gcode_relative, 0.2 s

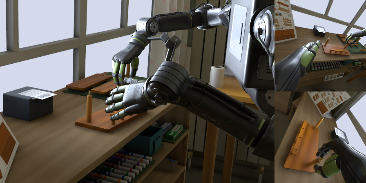R 411 -261 96, 3 3 -100, 69 73 5, 25, tips 15 27 124, 24 66 125, 7 67 125, -10 40 65, -22 39 58. L 335 201 158, -34 -74 -58, -93 37 7, 29, tips 56 -104 74, 27 -143 97, 4 -153 102, -18 -145 97, -39 -122 87. Base. Camera 372 1247 469, 0 -97 -26, -100 -1 6

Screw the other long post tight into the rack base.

T1 G91 G1 X1.2 Y-0.6 Z0.5 A0.1 B0.1 C16.9 S24.4
T1 M100 (little) -0.1 -0.1 1.3
